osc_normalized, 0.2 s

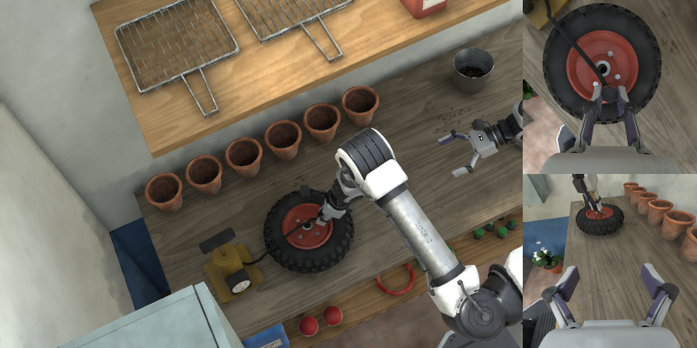R 549 -14 159, 19 91 -38, 98 -21 0, 96. L 569 363 116, 24 30 -92, 78 -62 0, 22. Camera -211 632 1750, 52 -9 -85, -40 -91 -15

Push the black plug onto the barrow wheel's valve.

[0.000, 0.000, 0.000, 0.000, 0.000, 0.000, -1.00, 0.000, 0.000, 0.000, 0.000, 0.000, 0.000, 0.10]
